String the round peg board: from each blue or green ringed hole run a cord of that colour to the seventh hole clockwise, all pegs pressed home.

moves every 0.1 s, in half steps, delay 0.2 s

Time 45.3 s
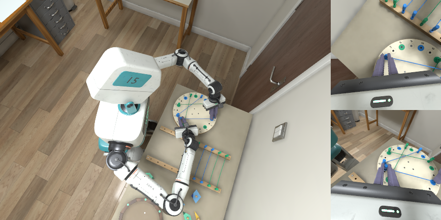C569 R539778344489564576599500515013e519723224 L594782345519592465408504461013e536732428

R499514498
R500512500498500501500
R500516500498500501500
R499524498497500499500
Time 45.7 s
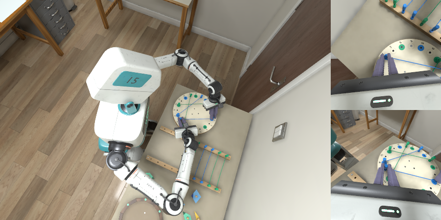C569 R539780344489565575599500515013e519723224 L594782345519592465408504461013e536732428

R499532498496500500500
R499536498493500499500
R499534498
R499524498494500501500
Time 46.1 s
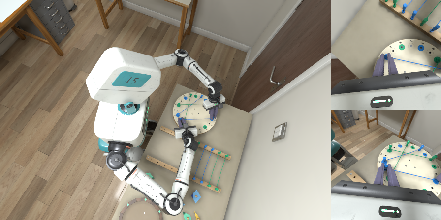C569 R539783344490566575599499515013e519724225 L594782345519592465408505461013e536732428

R499514498496500502500
R500504500498500501500
R498500501500500500500
hold
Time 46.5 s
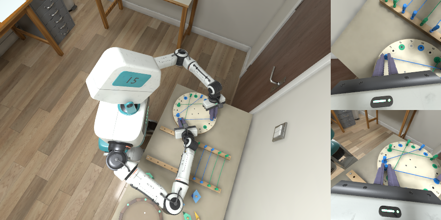C569 R539783344489565575599500514013e519724225 L594782345519592465408504461013e536733428

hold
hold
R498500501500500500516 L501498502500500500516
hold
hold
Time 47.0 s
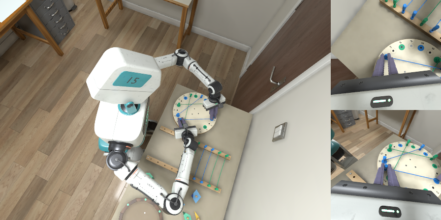C569 R539783344490565575599499514013e519724225 L594782345519592465408504461013e536732428

hold
hold
hold
R502498499 L499500498
